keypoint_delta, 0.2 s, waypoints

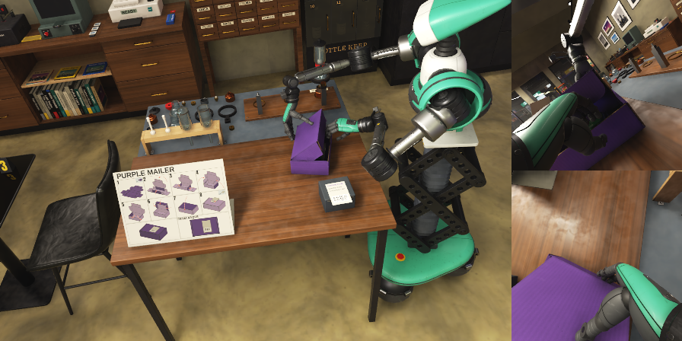R 59 1153 1488, 56 68 -46, -74 67 8, 96, tips 17 -17 121, 21 105 125, 4 104 126, -13 104 122, -28 104 102. L 204 1184 1473, -50 84 18, 80 54 -27, 32, tips 14 -24 124, 21 -69 125, 4 -71 125, -13 -70 122, -27 -72 109. Base. Camera 2069, -8 67 73, 99 12 0

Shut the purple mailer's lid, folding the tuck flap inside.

R503504499495505501502496500t494510503i500502500m500499500r501499500l500500500 L498498500505503499498499501t500500500i500500500m499493502r500500500l500501500 B500500500
